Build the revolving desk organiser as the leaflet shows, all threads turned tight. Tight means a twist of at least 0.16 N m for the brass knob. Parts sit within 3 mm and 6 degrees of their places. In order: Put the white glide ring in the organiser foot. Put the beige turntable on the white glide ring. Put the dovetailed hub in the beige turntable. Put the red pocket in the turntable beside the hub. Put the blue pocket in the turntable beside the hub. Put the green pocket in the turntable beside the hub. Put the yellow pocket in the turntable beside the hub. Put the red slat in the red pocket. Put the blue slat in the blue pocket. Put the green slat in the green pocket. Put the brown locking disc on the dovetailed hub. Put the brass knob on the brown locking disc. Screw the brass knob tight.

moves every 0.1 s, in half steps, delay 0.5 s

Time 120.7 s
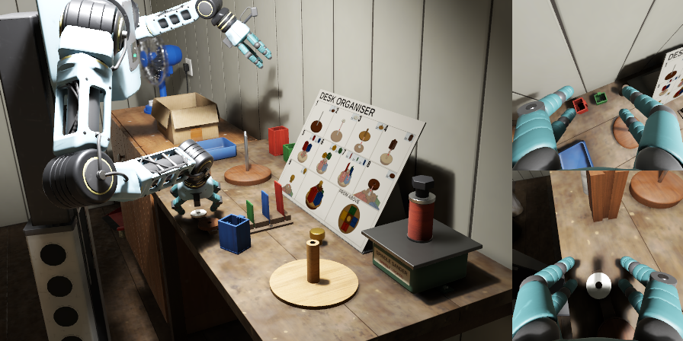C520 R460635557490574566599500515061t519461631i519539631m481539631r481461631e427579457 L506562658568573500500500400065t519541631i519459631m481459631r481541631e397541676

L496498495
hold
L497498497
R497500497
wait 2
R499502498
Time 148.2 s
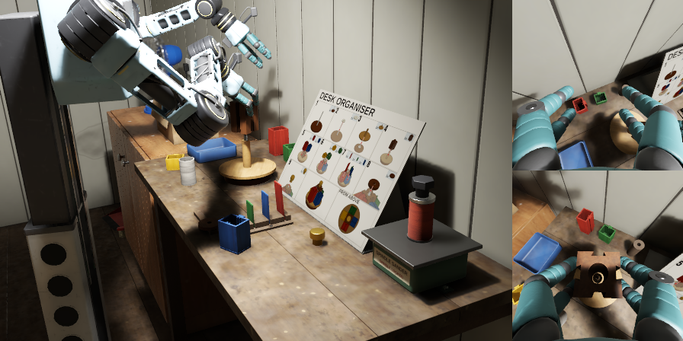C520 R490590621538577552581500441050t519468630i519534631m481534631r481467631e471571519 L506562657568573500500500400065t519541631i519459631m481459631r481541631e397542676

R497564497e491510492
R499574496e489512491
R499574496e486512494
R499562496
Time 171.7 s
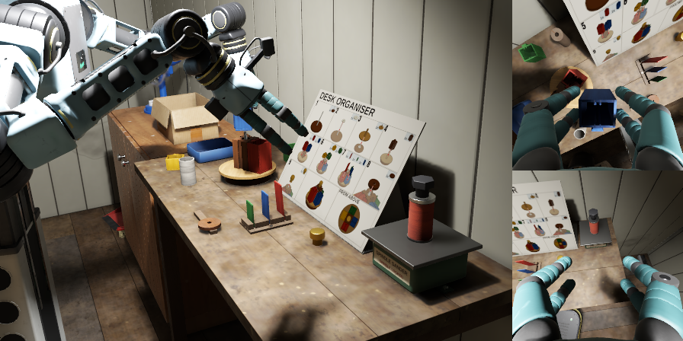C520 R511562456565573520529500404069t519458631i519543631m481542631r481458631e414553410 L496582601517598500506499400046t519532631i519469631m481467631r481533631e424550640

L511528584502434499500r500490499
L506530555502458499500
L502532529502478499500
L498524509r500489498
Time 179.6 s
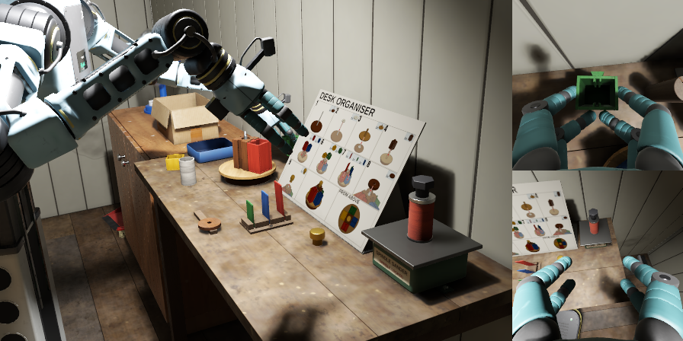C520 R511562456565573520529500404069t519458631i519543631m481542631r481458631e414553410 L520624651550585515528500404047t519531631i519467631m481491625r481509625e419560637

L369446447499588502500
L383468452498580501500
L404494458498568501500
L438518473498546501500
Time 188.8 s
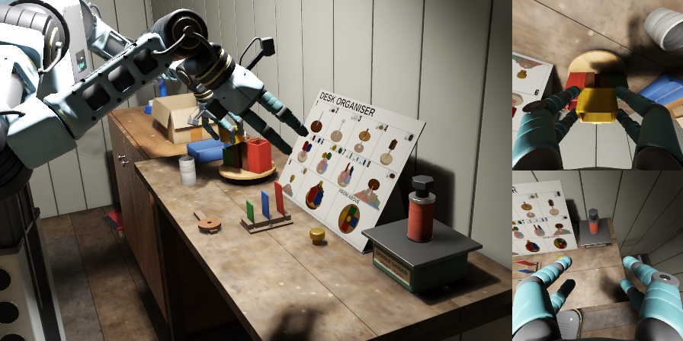C520 R511562456565573520529500404069t519458631i519543631m481542631r481458631e414553410 L478606609531588535425500567046t518531631i519468631m481467631r481533631e408556645

L499562502
L498564501m500512497
L498562501m500513497
L496554501r500487498
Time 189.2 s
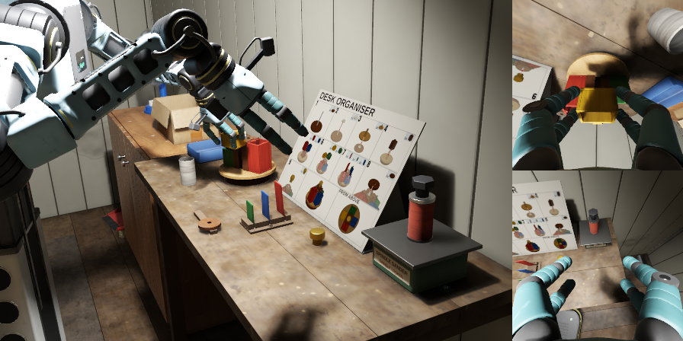C520 R511562456565573520529500404069t519458631i519543631m481542631r481458631e414553410 L479611609531588535425500567046t518531631i519468631m481467632r481533631e408558644

L496542499
L496524499
L498510501
Lm500513497
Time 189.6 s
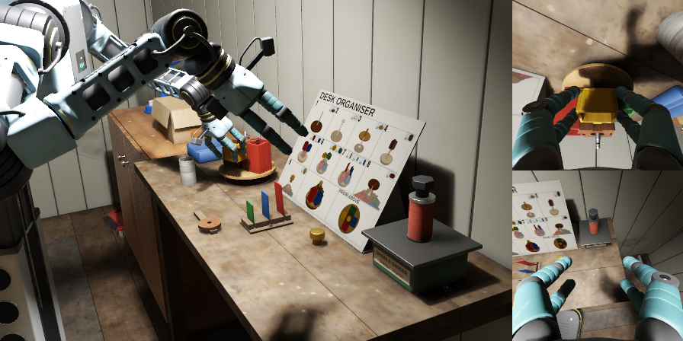C520 R511562456565573520529500404069t519458631i519543631m481542631r481458631e414553410 L479622609531588535425500567046t518531631i519468631m481467631r481533631e407562641

L498500501m500514497r500486498
hold
hold
hold
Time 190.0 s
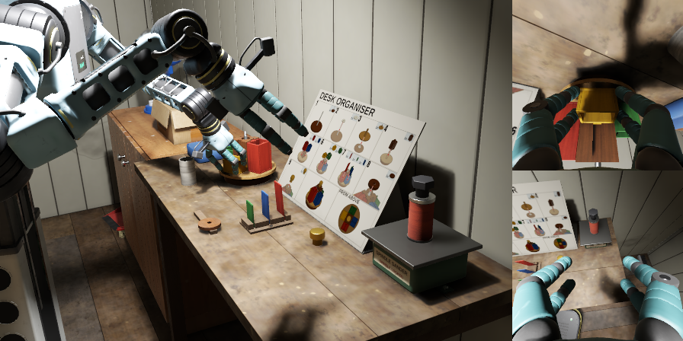C520 R511562456565573520529500404069t519458631i519543631m481542631r481458631e414553410 L479629609531588535425500567046t518531631i519468631m481467631r481533631e407563640

Lt500510500i500491500m500504499r500496499
L500496500498500501500m500502499r500497499
L503478495497496503500t500508500m500501500r500499500
L506460486495492504500i500496500m500499500r500499500
L517450466488482508500m500498500r500501500e537502483
L524452449484476511500m500497500r500502500e553510467
L526462448483476512500m500495500r500504500
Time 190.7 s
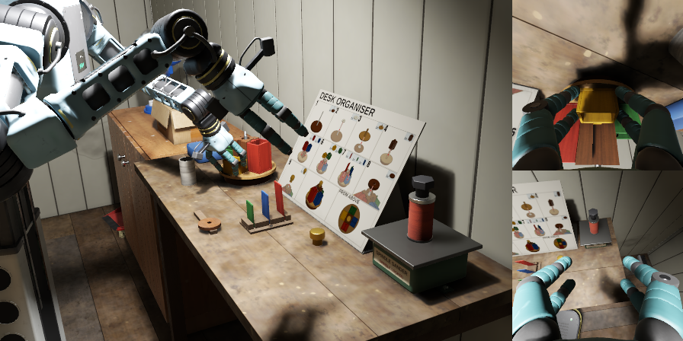C520 R511562456565573520529500404069t519458631i519543631m481542631r481458631e414553410 L479629609531588535425500567049t518533631i519467631m481467631r481533631e407563640

L521474458486480510500m500494500r500506500
L511484476491488505500
Lr500504500
L498498499
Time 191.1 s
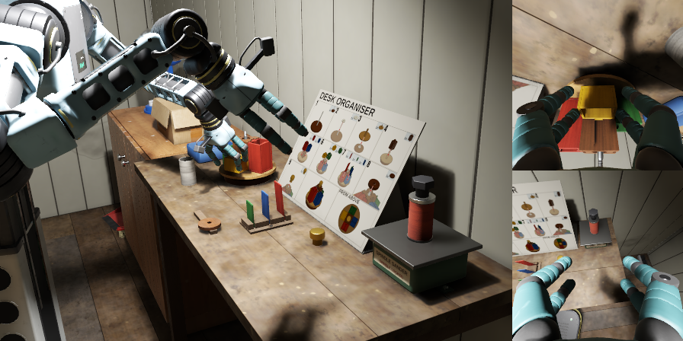C520 R511562456565573520529500404069t519458631i519543631m481542631r481458631e414553410 L480624607527590533422500563064t518541631i519460631m481466631r481534631e409563639

hold
L498500501500500500500
L499500498498498501500t500494500i500506500m500506500r500494500
L507496483493490504500t500488500i500512500m500512500r500488500
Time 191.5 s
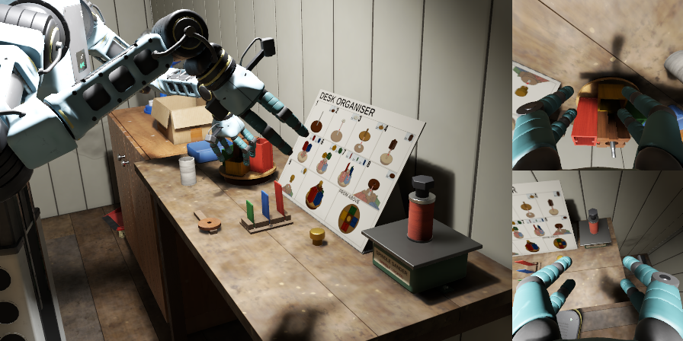C520 R511562456565573520529500404069t519458631i519543631m481542631r481458631e414552410 L485619598518594528415500553065t518541631i519460631m481461631r481539631e417565634

L518492461485480507500t500488500i500512500m500512500r500488500
L535486429474466510500t500488500i500512500m500512500r500488500
L548482404464454511500t500488500i500512500m500512500r500488500
L556476387455444511500t500492500i500508500m500508500r500491500
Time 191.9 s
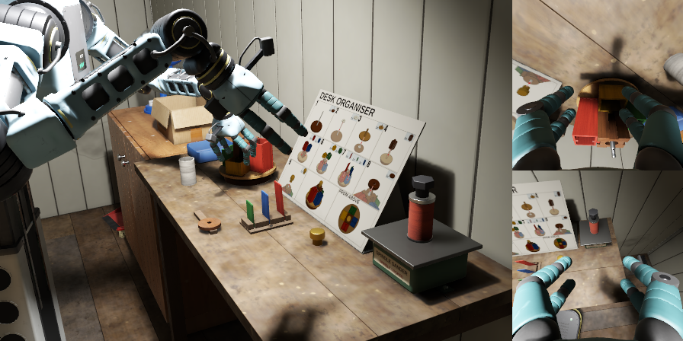C520 R511562456565573520529500404069t519458631i519543631m481542631r481458631e414553410 L484618598518594528415501552065t518541631i519460631m481460631r481541631e417565633

L557476378450440509500t500495499i500507499m500507499r500492499
L557476378449440503500t500497500i500504500m500504500r500496500
L557476378449440499500t500495498i500506498m500506498r500493498
L556476381450442492500t500490497i500514496m500514496r500486495
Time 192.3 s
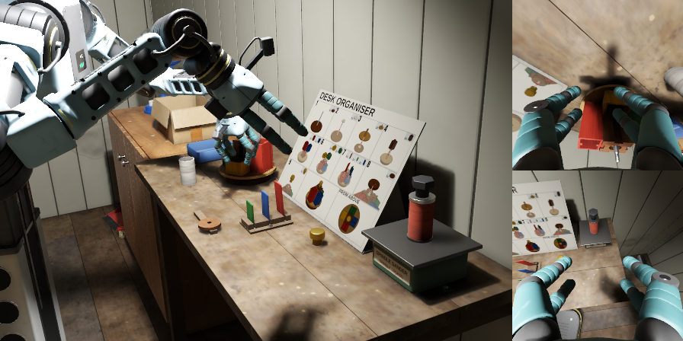C520 R511562456565573520529500404069t519458631i519543631m481542631r481458631e414552410 L489617590510598519408502539038t518527631i519472631m481472631r481528631e425568624

L553478384453444489500t500498499i500503499m500503499r500496499
L547484398458450485500t500495499i500508498m500508498r500491498
L537490416465458488500t500505502i500494503m500494503r500507503
L524504447478472488500
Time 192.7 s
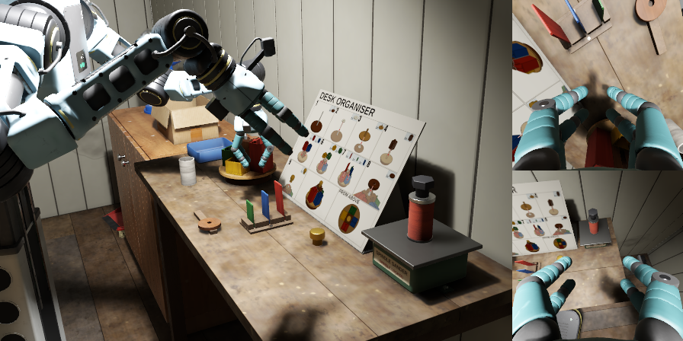C520 R511562456565573520529500404069t519458631i519543631m481542631r481458631e414553410 L499613568503600492400503503023t518519631i519480631m481480631r481520631e433571609

L511518474488484493500
L502520493
hold
hold
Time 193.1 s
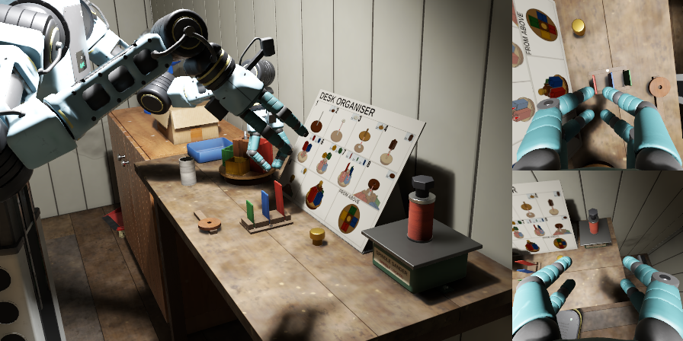C520 R511562456565573520529500404069t519458631i519543631m481542631r481458631e414553410 L509610547514594468405504470008t518513629i519488628m481488628r481511629e434574598

hold
hold
hold
hold
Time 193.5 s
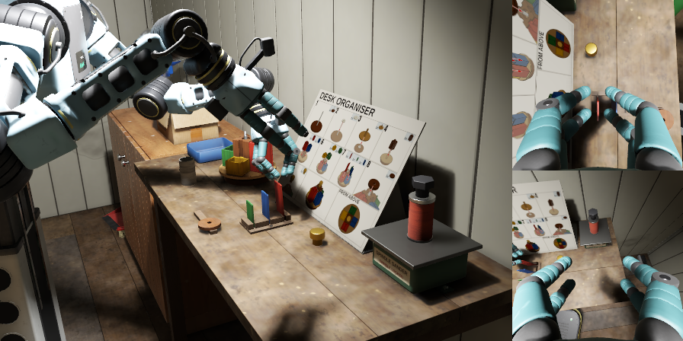C520 R511562456565573520529500404069t519458631i519543631m481542631r481458631e414552410 L512612542520591463408504460019t518518631i519483631m481483631r481518631e433575596

L499498504
hold
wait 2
L496510501501500498500t500496500i500506500m500505500r500495500
L495522504
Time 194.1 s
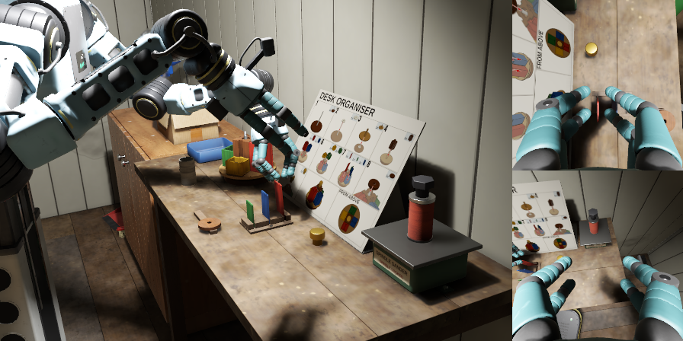C520 R511562456565573520529500404069t519458631i519543631m481542631r481458631e414553410 L512612542521591463409505460019t518518631i519482631m481482631r481518631e433575596

L495528504t500496500m500506500r500495500
L497524503499502498500t500496500i500506500m500506500r500495500
L499514502t500496500i500506500m500505500r500495500
Lt500496500i500506500m500506500r500495500
Lt500496500i500506500m500506500r500495500
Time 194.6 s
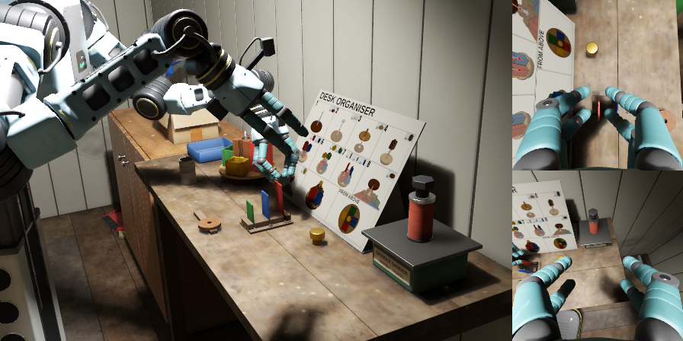C520 R511562456565573520529500404069t519458631i519543631m481542631r481458631e414553410 L512613542521591463409505460018t518517631i519483631m481483631r481518631e432575596

Lt500496500r500495500
Lt500496501m500500499r500499500
L496496501t500495500m500500499r500500499
L496478501t500497499i500507497m500508497r500493497
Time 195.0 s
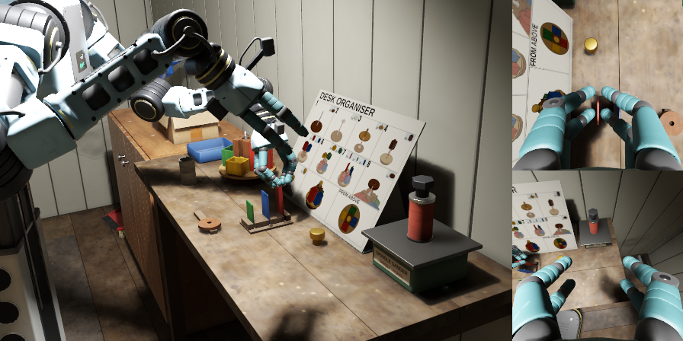C520 R511562456565573520529500404069t519458631i519543631m481542631r481458631e414553410 L512617542522590463408506461005t518512631i519490631m481490631r481511631e431576596

L495456504500498500500t500498498
L496430520500496500500t500497498i500509496m500510497r500491497
L492418542501492502500i500508497e511484530
L489422583503486503500
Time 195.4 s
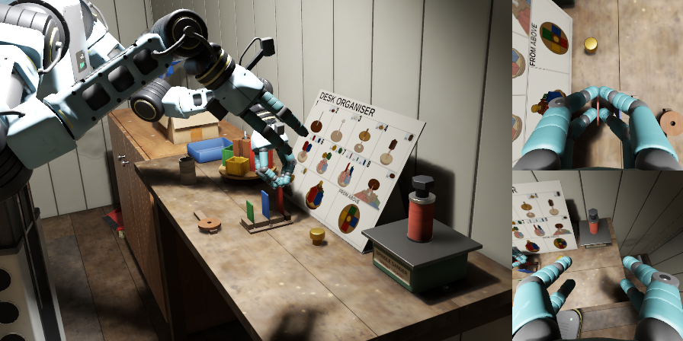C520 R511562456565573520529500404069t519458631i519543631m481542631r481458631e414553410 L512617542522590463408506461000t518508631i519494632m481492632r481509632e431576596

L485436617504480507500m500508497
L484446641504476507500t500497498i500506497
L482450648505474509500
L480452650505472509500
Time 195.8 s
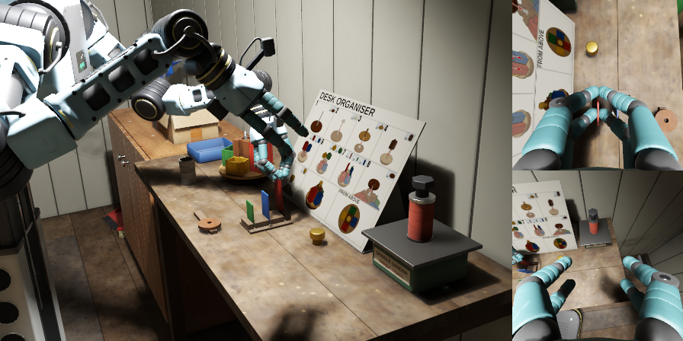C520 R511562456565573520529500404069t519458631i519543631m481542631r481458631e414552410 L511609544523590464409506459000t518508631i519495632m481493632r481509632e432575599

L482452649505472509500
L482454648505474509500t500497499
L483454645504474507500
L483460630504476507500e485464567
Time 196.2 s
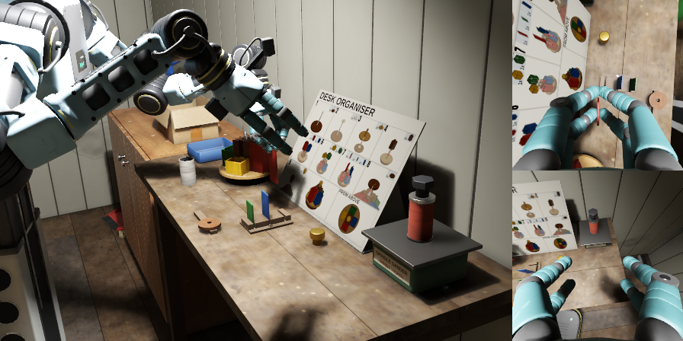C520 R511562456565573520529500404069t519458631i519543631m481542631r481458631e414552410 L510599561524592468413505450000t518508631i519496632m481493632r481508632e430574607

L485468611504480507500t500497499i500505498r500492497e486462563
L490490576504486505500
L494510542t500498499
L496516516
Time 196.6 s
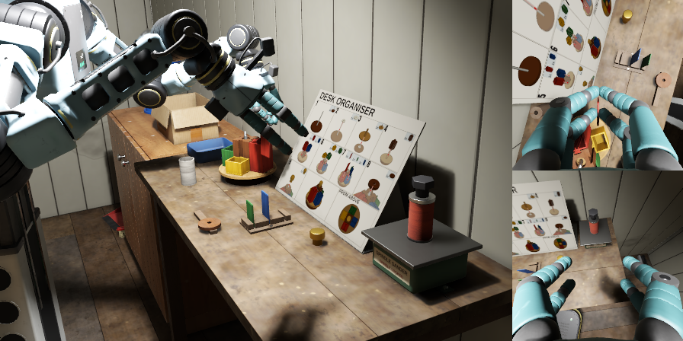C520 R511562456565573520529500404069t519458631i519543631m481542631r481458631e414552410 L507590587524593474422502437000t518508631i519496631m481493632r481508632e426571619

L497510505
hold
Li500504498
hold
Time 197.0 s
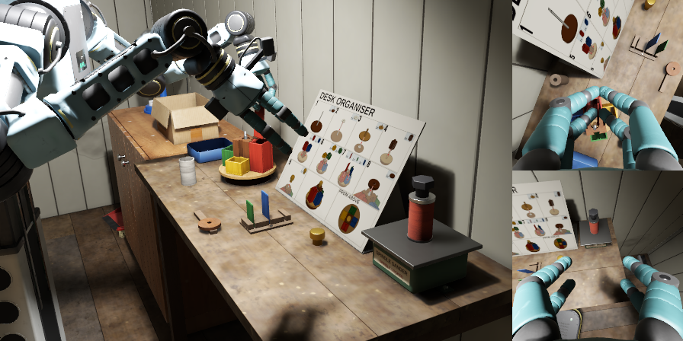C520 R511562456565573520529500404069t519458631i519543631m481542631r481458631e414553410 L504585607523595478431501428000t518508631i519496631m481493632r481509632e423566629

hold
hold
hold
hold
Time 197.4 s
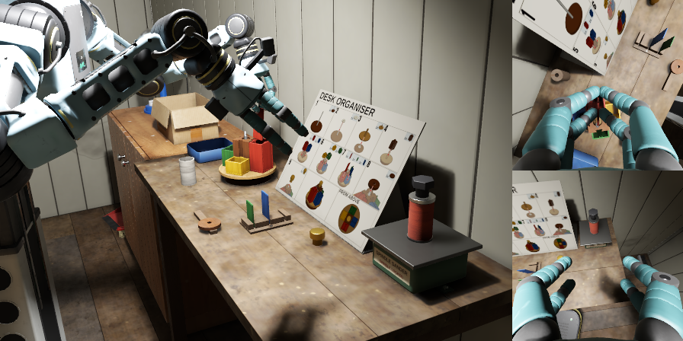C520 R511562456565573520529500404069t519458631i519543631m481542631r481458631e414553410 L504587609523595479432501427000t518509631i519496631m481493632r481509632e422566630

L498500499
hold
hold
Lt500498499
L498498501
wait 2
L499498502500496500500i500503498
L501498504500492500500t500498499
L502498506498488501500
L502498506498488501500
L502498506500488500500
L502498506500488500500
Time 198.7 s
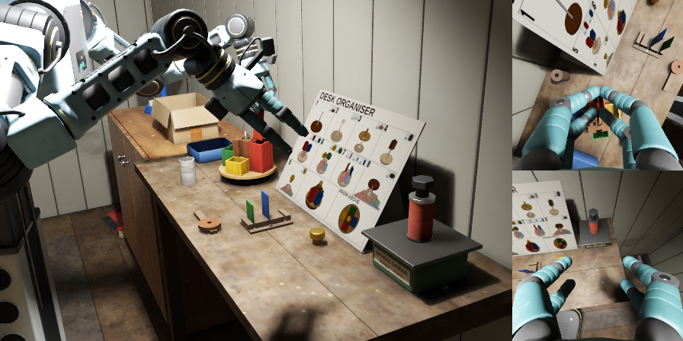C520 R511562456565573520529500404069t519458631i519543631m481542631r481458631e414553410 L504587609523595479432501427000t518509631i519496631m481493632r481509632e422566630

L502498506500488500500
L501498504500490500500
L499498502
hold
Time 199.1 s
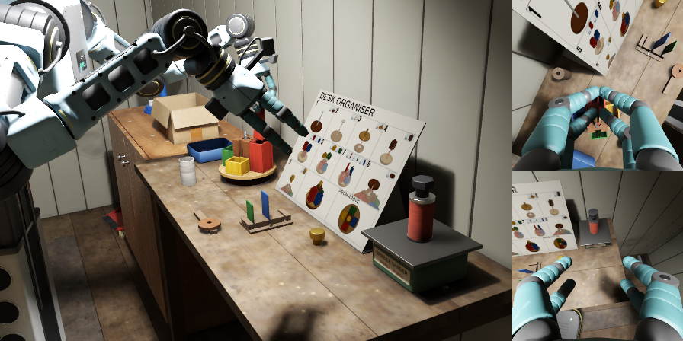C520 R511562456565573520529500404069t519458631i519543631m481542631r481458631e414553410 L505587609524595480437500423000t518509630i519496631m481493632r481509632e422566629

hold
hold
hold
hold
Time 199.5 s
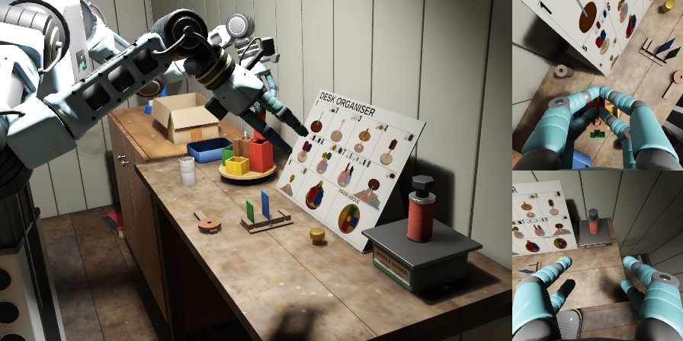C520 R511562456565573520529500404069t519458631i519543631m481542631r481458631e414553410 L505587610525595482442500419000t518509630i519496631m481493632r481509632e422566629

hold
L498504501501498498500
L498510501
L498512501
L498510501
L498506499
L499504498
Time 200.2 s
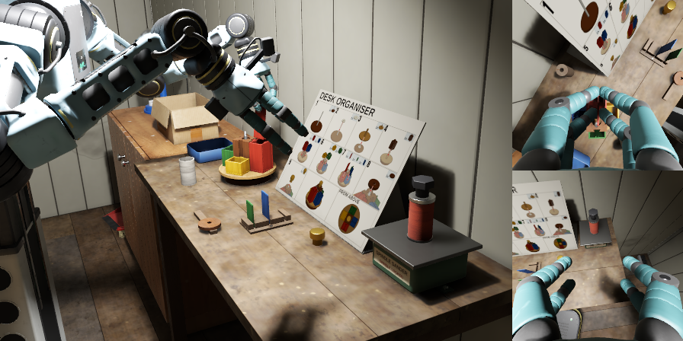C520 R511562456565573520529500404069t519458631i519543631m481542631r481458631e414553410 L506587610526595482443500418000t518509630i519496631m481493632r481509632e422567629

L501504498
L501504498
L498508501497500497500
L495510504496500495500
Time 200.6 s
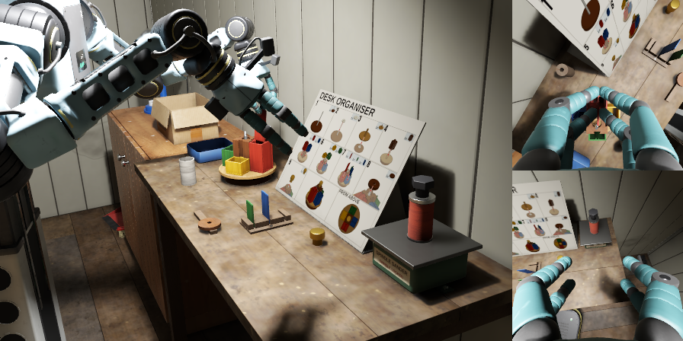C520 R511562456565573520529500404069t519458631i519543631m481542631r481458631e414553410 L506589610526595483443501418000t518509630i519496631m481493632r481509632e421567629

L493510504496500495500
hold
hold
hold
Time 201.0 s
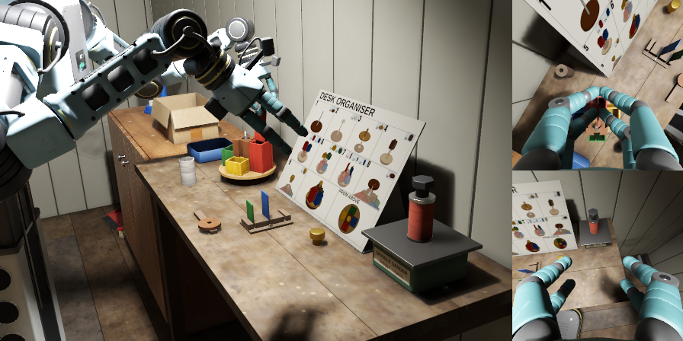C520 R511562456565573520529500404069t519458631i519543631m481542631r481458631e414553410 L506589610527595483443501418000t518509630i519496631m481493632r481508632e422567628

hold
hold
L496492501
L496484501
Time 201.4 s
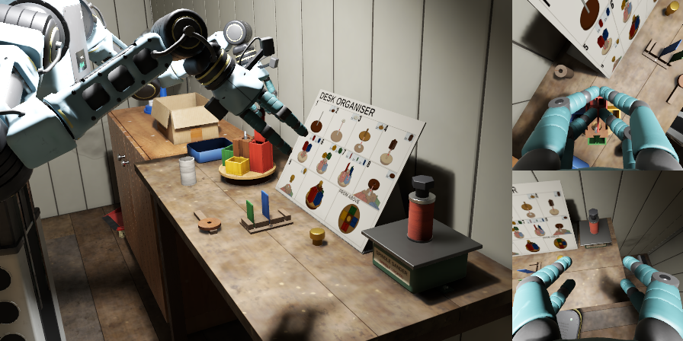C520 R511562456565573520529500404069t519458631i519543631m481542631r481458631e414553410 L505591610529594481443501418000t518509630i519496631m481493632r481508632e419569629

L498480501
L498480501
L498486501
hold
hold
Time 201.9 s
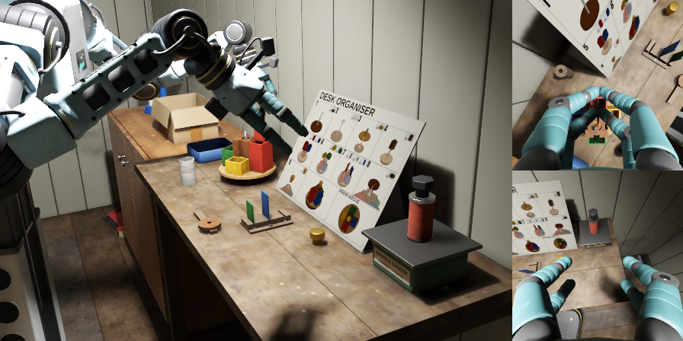C520 R511562456565573520529500404069t519458631i519543631m481542631r481458631e414553410 L505590610529594481443501418000t518509630i519496631m481493632r481509632e420568629

hold
hold
L498502501501500502500
L500506500503502503500
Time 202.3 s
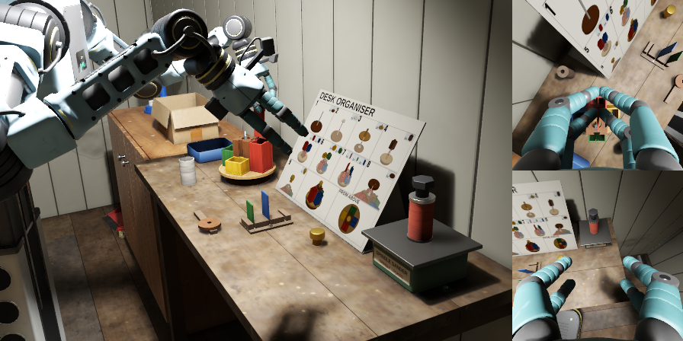C520 R511562456565573520529500404069t519458631i519543631m481542631r481458631e414553410 L505587610529594481443501418000t518509630i519496631m481493632r481509632e420568629

L501508498504502505500
L501508498504502507500
L501508498504500507500
L501508498504500505500
L501506498
L498506499
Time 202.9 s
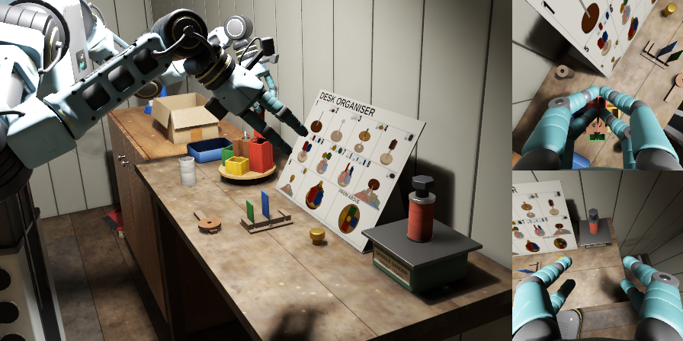C520 R511562456565573520529500404069t519458631i519543631m481542631r481458631e414553410 L506588610527595482443501418000t518509630i519496631m481493632r481509632e421567629

L498508501
L498508501
L500506500
hold
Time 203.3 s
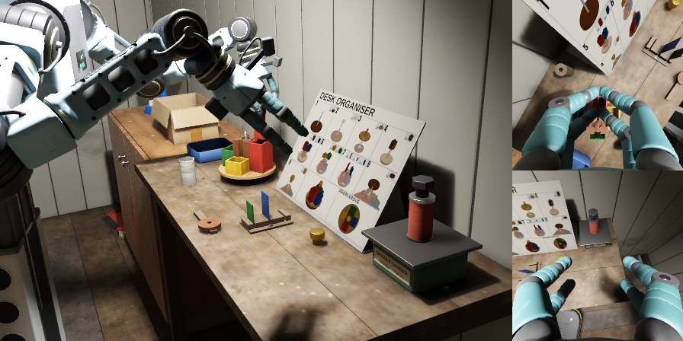C520 R511562456565573520529500404069t519458631i519543631m481542631r481458631e414553410 L506589610524596484442501418000t518509630i519496631m481493632r481509632e423567628

L501502498
L501504498
L498508501497500497500
L495512504496500495500
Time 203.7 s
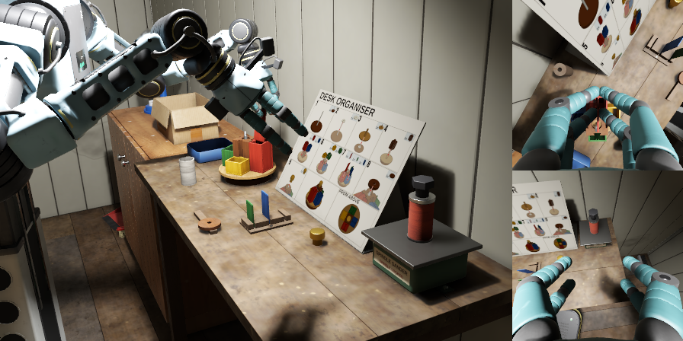C520 R511562456565573520529500404069t519458631i519543631m481542631r481458631e414553410 L507591610523596484442501418000t518509630i519496631m481493632r481508632e423567628

L493508506
hold
hold
hold
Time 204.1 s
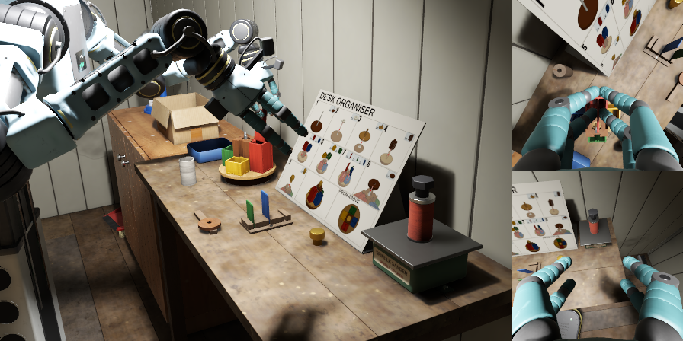C520 R511562456565573520529500404069t519458631i519543631m481542631r481458631e414553410 L507591609523596484442501418000t518509630i519496631m481493632r481508632e424567627

hold
hold
hold
L498502501
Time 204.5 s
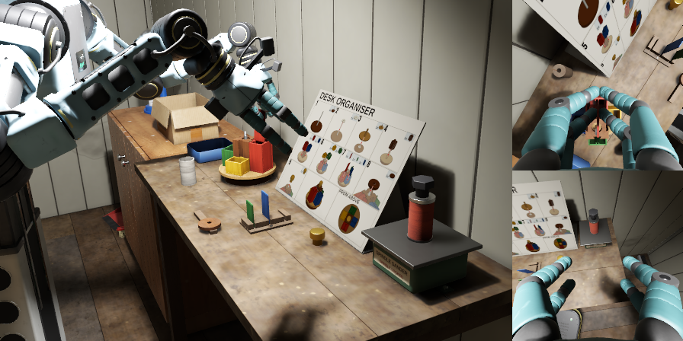C520 R511562456565573520529500404069t519458631i519543631m481542631r481458631e414553410 L506593610526595483442501418000t518509630i519496631m481493632r481508632e421568628

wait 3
L498494501
L498486501
L498480501
L496480501
L496486501
hold
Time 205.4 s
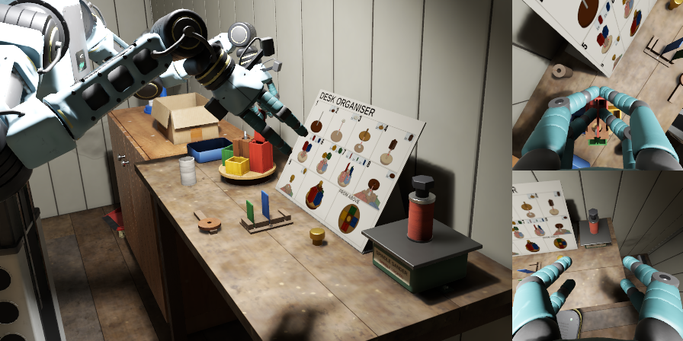C520 R511562456565573520529500404069t519458631i519543631m481542631r481458631e414553410 L507593610525595483442501418000t518509630i519496631m481493632r481508632e422568628

L498496501
hold
hold
hold
